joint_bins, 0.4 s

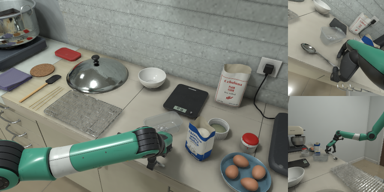R joints 51 23 74 27 -72 -48, 570 -432 26, 1 0 -100, 100 -10 1, 24, tips 24 27 133, 25 90 135, 8 54 93. Camera 79 -635 754, 68 37 -63, 48 -87 1

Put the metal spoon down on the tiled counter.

128 132 159 124 96 144 79 126 122 136 127 134 136 128 128 128
